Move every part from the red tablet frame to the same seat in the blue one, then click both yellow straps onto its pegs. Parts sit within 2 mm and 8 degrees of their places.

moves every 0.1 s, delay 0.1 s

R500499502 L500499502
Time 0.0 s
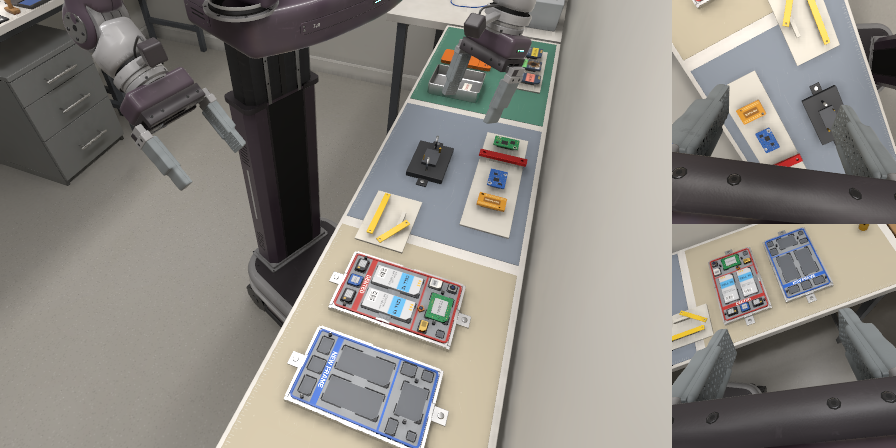C548 R454606373559568456444496418094e432500416 L555614422479597486448501586094e551500465

R500501502 L500501502
R500505502e500507500 L500506502e500507500
R500512501e501513501 L500513501e500514500
R501519501e500520500 L500519501e500520500
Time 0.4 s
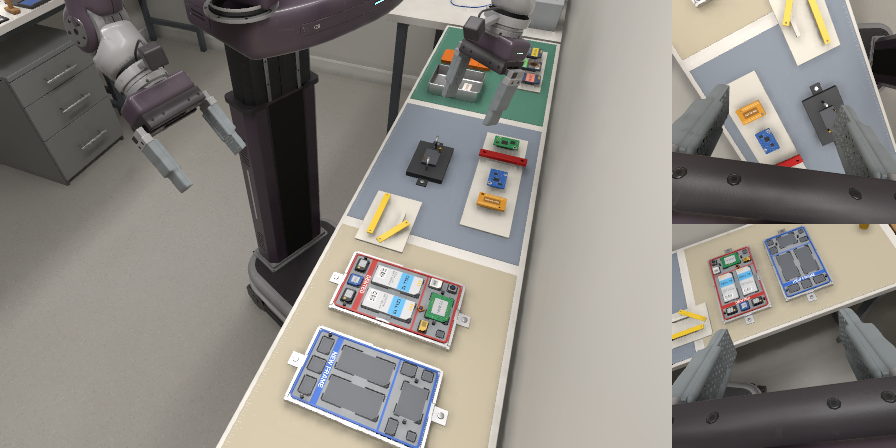C548 R454607373559568456444496418094e432501415 L555616422479597487448501586094e551501465

R501524501e499524498 L500524502e501523499
R500525502e498526498 L500526502e501525498
R500524502e499525499 L500525502e501524499
R500522502e500523500 L501522501e500523500
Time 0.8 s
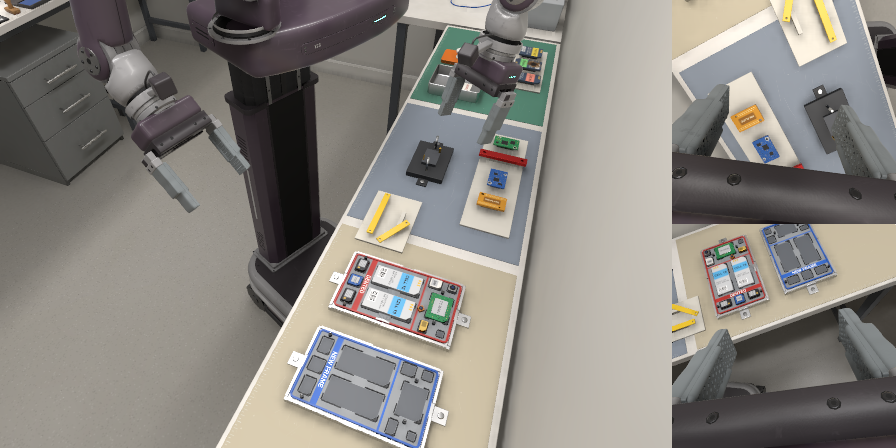C548 R454618373559568456444496418094e432511415 L555627422479597487449501586094e551511464

R500522502e500523500 L501522501e500523500
R500521501e500523500 L500522501e500523500
R500521501e500522500 L500521502e500522500
R500520501e500521500 L500520502e500521501
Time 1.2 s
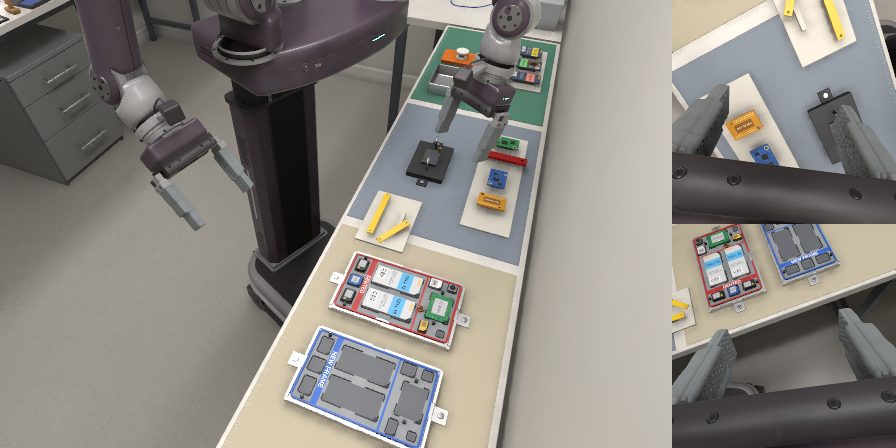C548 R454627373559568456444496418094e431521415 L555636422479597487448501586094e552520464

R500520502e500521500 L500520501e500521501
R500520502e500521501 L500520501e500522500
R500521502e500522500 L500521502e500522500
R500521501e500522500 L500521502e500522500
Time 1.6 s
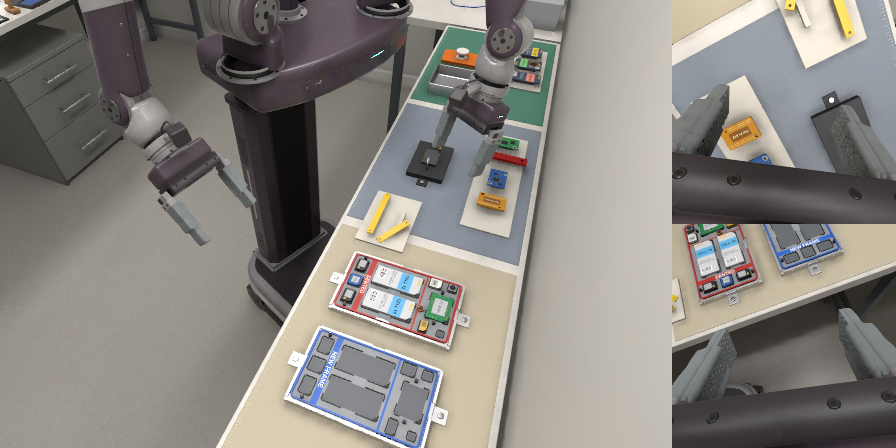C548 R454636373559568456444496418094e431530415 L555645422479597487448501586094e551529464

R500517501e502519502 L500518501e499520502
R500511501e503514504 L500512501e498515503
hold
R501500502
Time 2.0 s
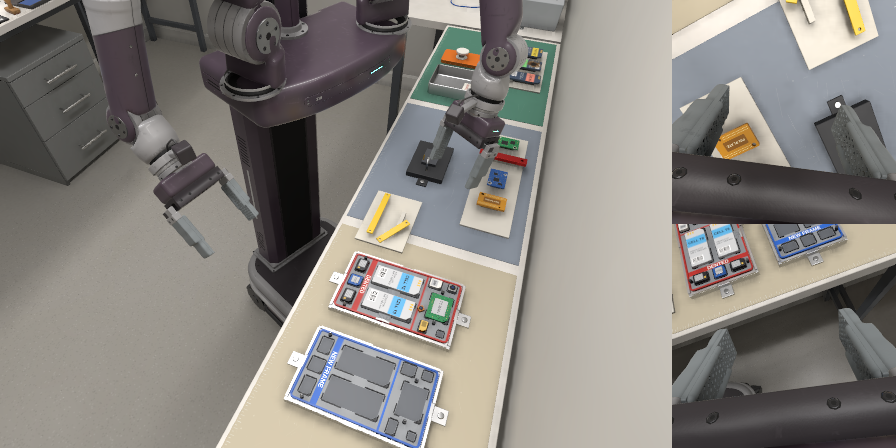C548 R454643373559568456444496418094e432538416 L555652422479597487448501586094e551538465

hold
hold
hold
R509500500503505505500 L517495512500494500500
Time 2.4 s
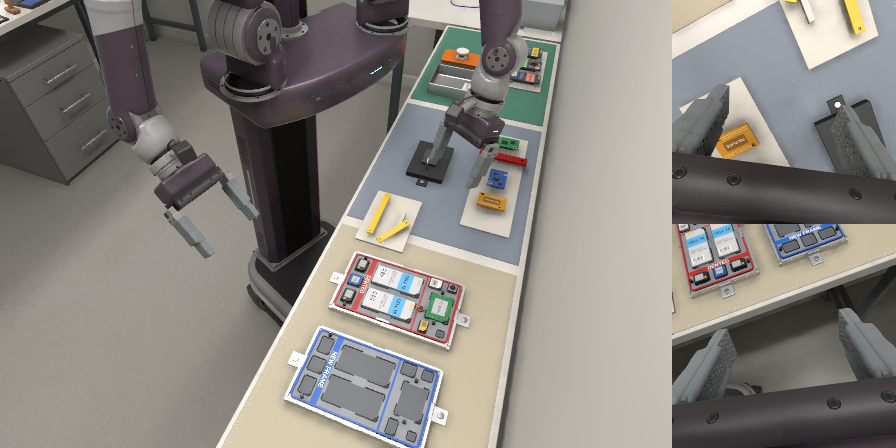C548 R454643373559568456444496418094e432538416 L555652422479597487448501586094e551538465

R518502499507510509500 L534490523500488500500
R525502501509513511500 L544488529499486500500
R525501501509514511500 L544488530500486500500
R523502500510514510500 L542488529500485500500
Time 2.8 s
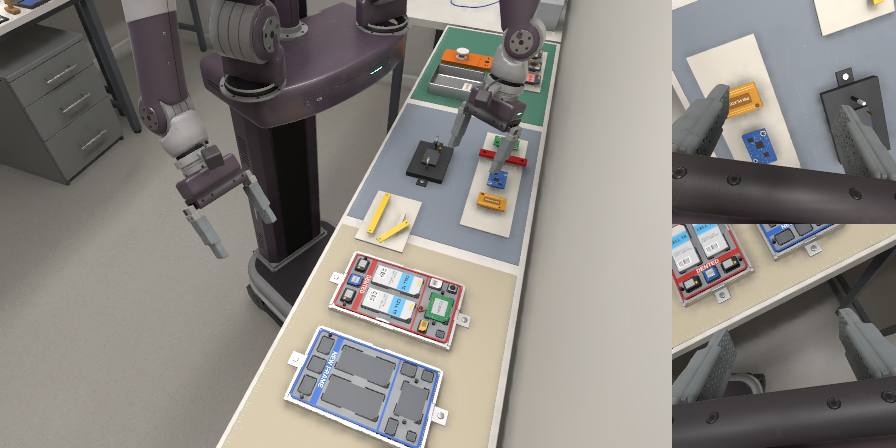C548 R462644372544578456433496426094e442534418 L569648430481597483436501577094e556535471

R522502499510513509500 L541487528500485499500
R523503498510514508500 L541488528501485499500
R524502499510515507500 L542487528501485500500
R526502499510515506500 L543487528501486500500
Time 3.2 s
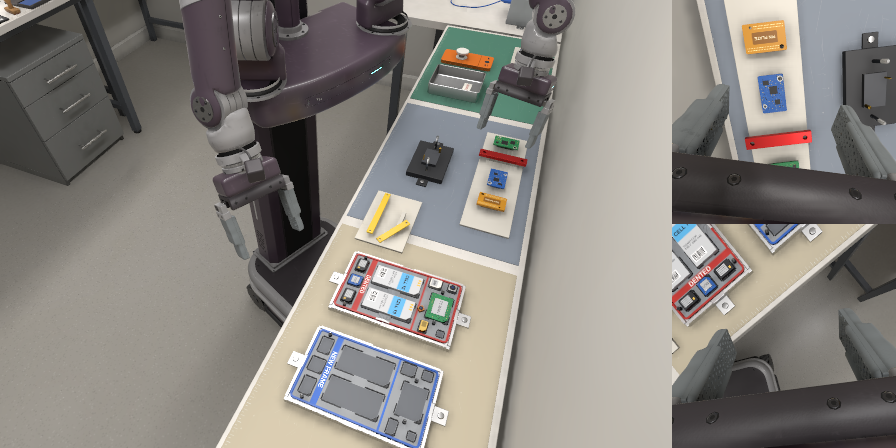C548 R471645371524589461420496441094e456530421 L586643441485597480421501562094e563532481

R528502499509515505500 L540488527500487499500
R529503499508516503500 L525493518500491499500
R530503499506518502500 L510497508
R531503499504519500500
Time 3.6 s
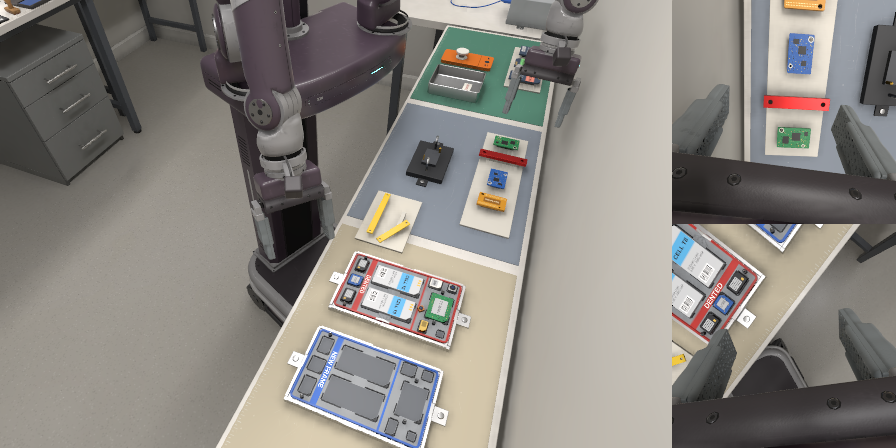C548 R485647370509595469407497464094e470530417 L599639449488597477413501549094e568531489

R531503500501518499500
R531502500498518498500
R531502500495518498500
R529502501493517498500
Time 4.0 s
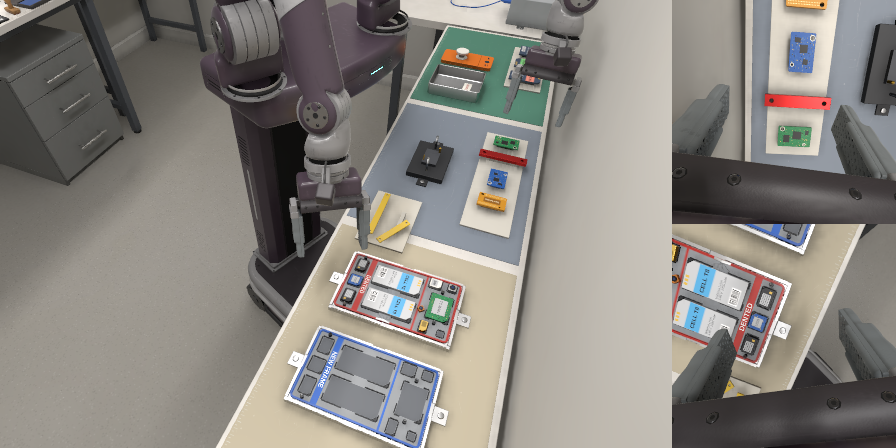C548 R496648369502595467401498487094e475534420 L599639449489597478413501549094e568531489

R527502501491516499500e513520515 Le501501499
R526501500489516499500e515519512 L499499500e501500500
R525501500488515500500e517520510 Le500499500
R524501501487514500500e518521509 Le500499500
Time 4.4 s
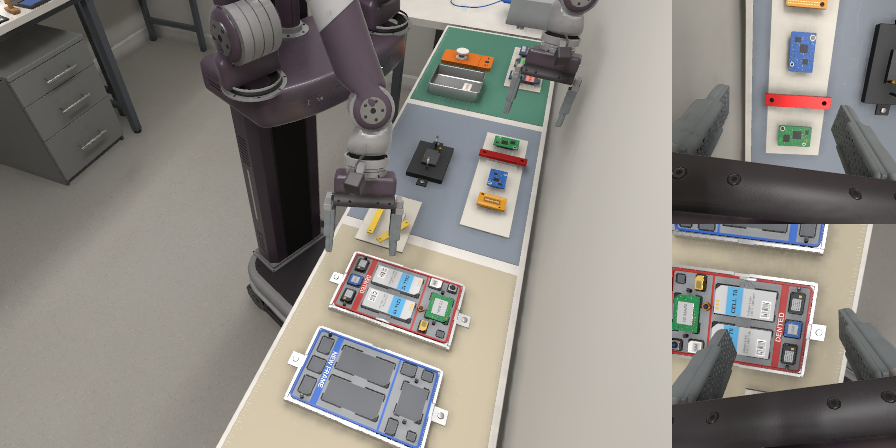C548 R509649368492588453401498513094e483545427 L599639449489597478413501549094e568530489

R523502501486514501500
R522503501486514502500
R522503501487513503500
R519505501490510503500
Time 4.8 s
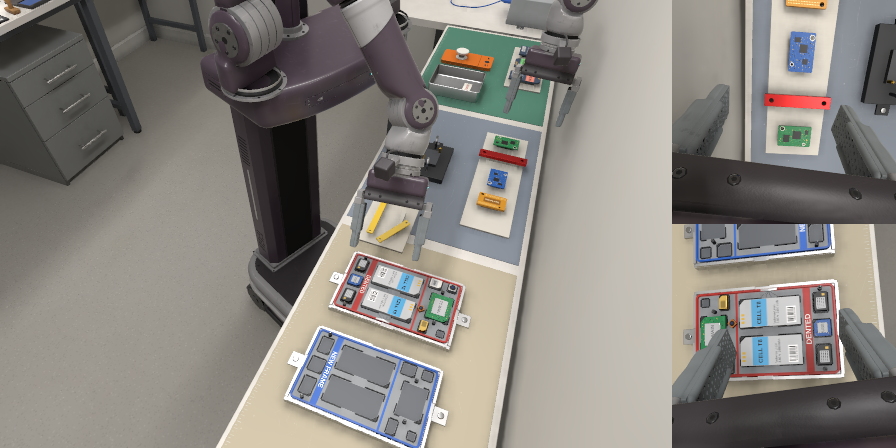C548 R518650368480578441405499531094e490552429 L599639449489597478413501549094e568530488

R515506501493506502500
R508505501
R502503501
hold
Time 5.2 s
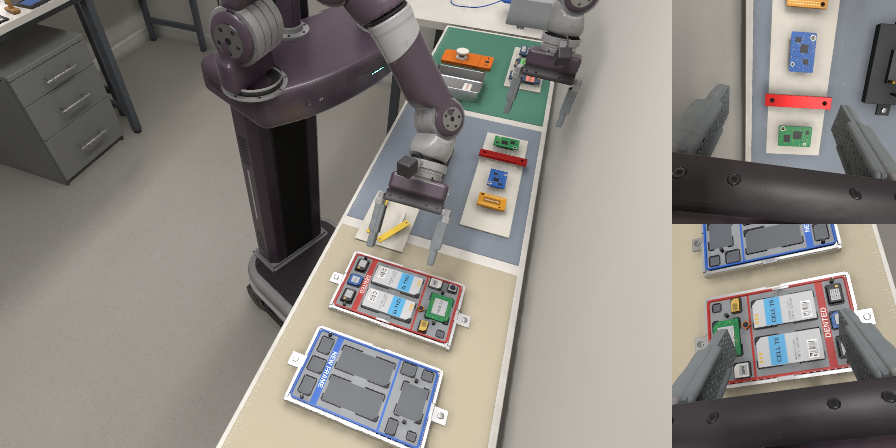C548 R524652369473572436408499538094e499559429 L599639449489597478413501549094e568530489

R499500500500500500500
hold
hold
hold
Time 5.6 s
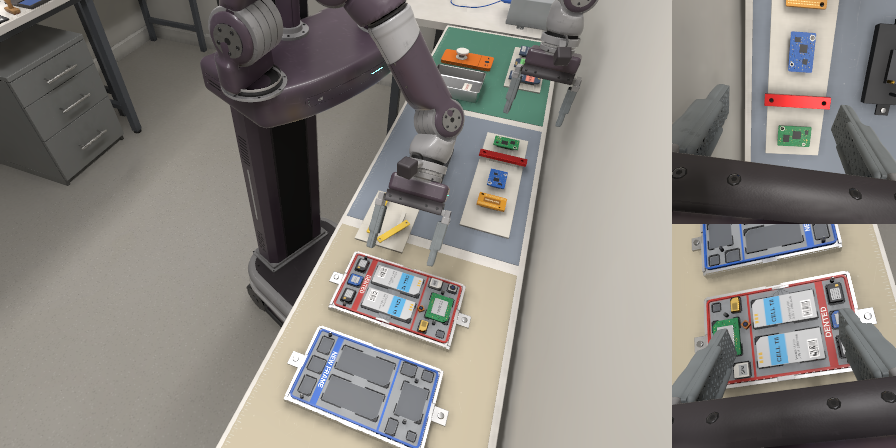C548 R524652368473572436408499538094e499560429 L599639449489597478413501549094e568530489

hold
R498499501
R497498501 L498498501
hold
hold
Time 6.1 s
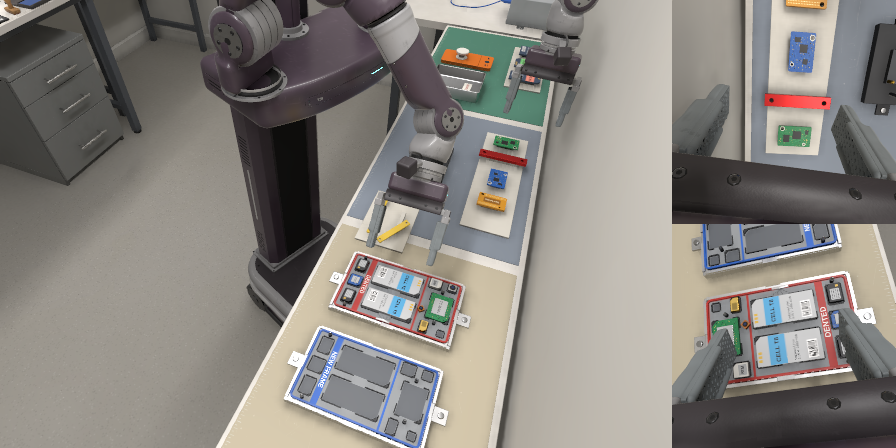C548 R524652369473572436408499538094e499559429 L599639449489597478413501549094e568530489

hold
R500515497
R500529494499500500500 L499499500
R499533495
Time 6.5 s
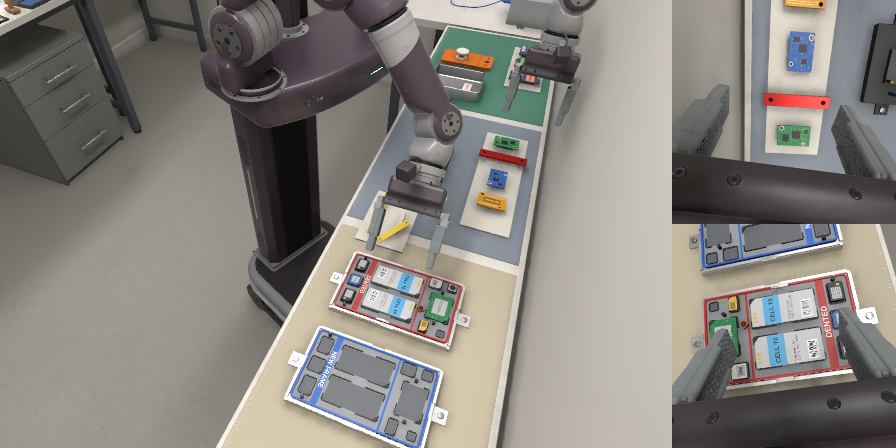C548 R523656368473572436408499538094e499561429 L599639450489597477413501549094e568530489

R499527497
R499518500
R499510501
R499506501
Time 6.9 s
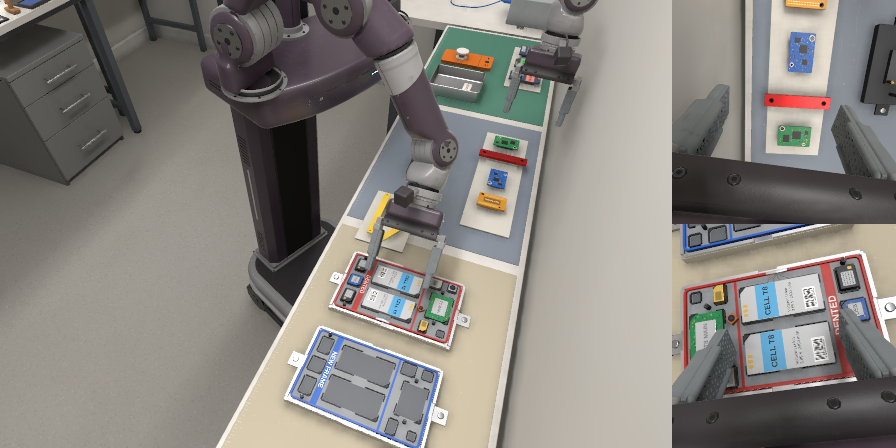C548 R524666367473572436408499538094e503570426 L599639449489597478413501549094e568530489

R499505500
R499504500
R499503500
R499502501
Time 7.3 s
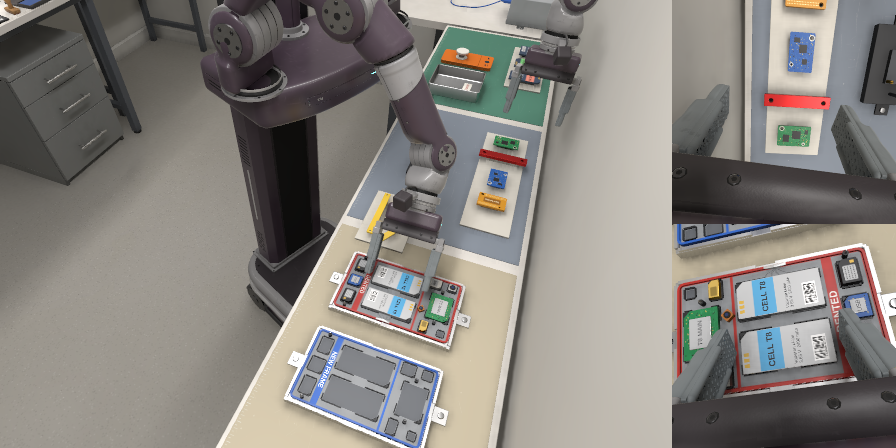C548 R524668367473572436408500538094e503571426 L599639449489597478413501549094e568530489

hold
hold
hold
R499499500500500500488
hold
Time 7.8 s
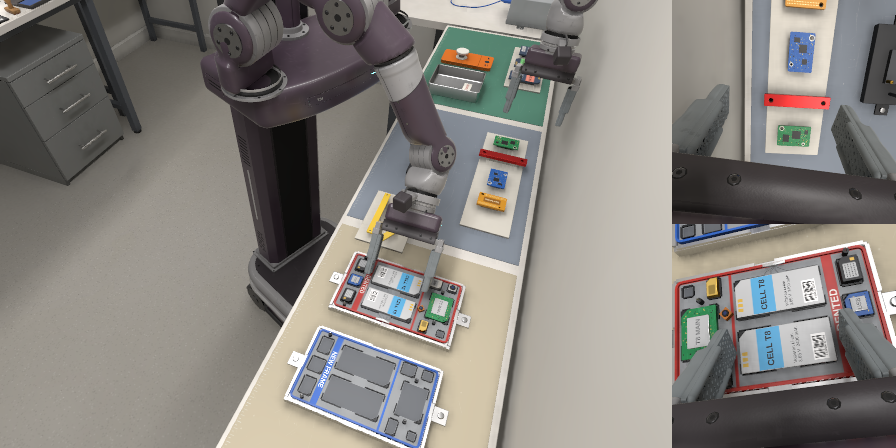C548 R524669367473572436408500538094e503572426 L599639449489597478413501549094e568530489

R499499500
hold
R499496500500500500496
R499492500
R497486496
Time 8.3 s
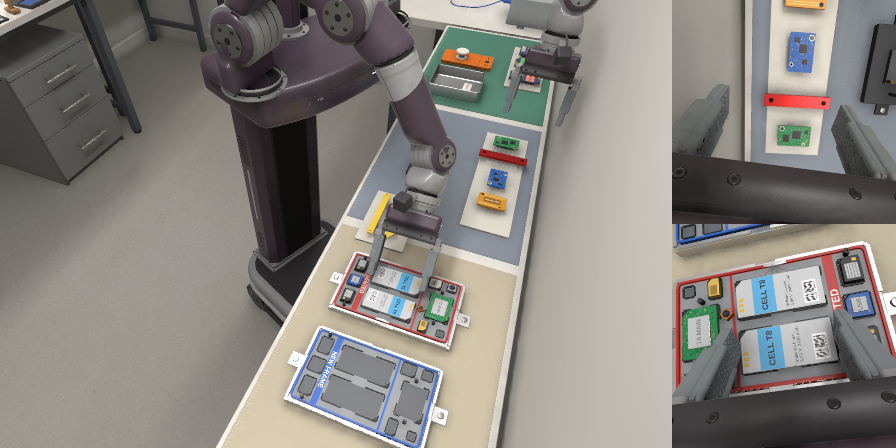C548 R524668367473572436408499538085e503572426 L599639449489597478413501549094e568530489

R494482489
R490482477
R486487465
R483492457
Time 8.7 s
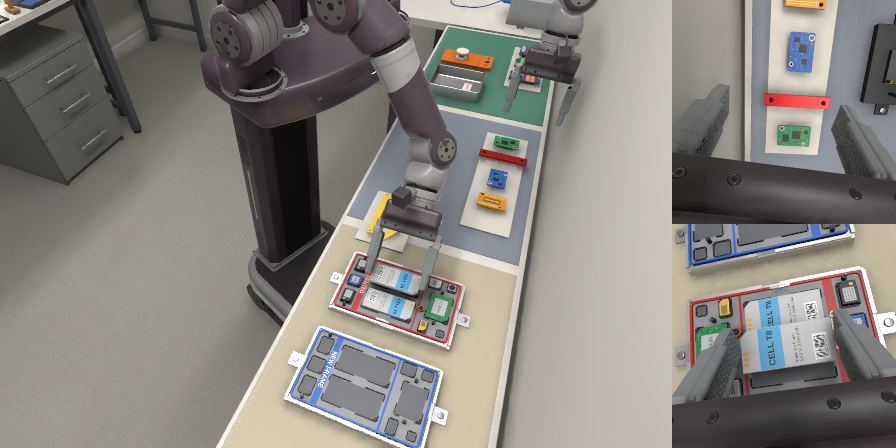C548 R521662360473572436408499538085e500567422 L599639450489597477413501549094e568530489

R482496455
R482498455
R481500455
R483501459
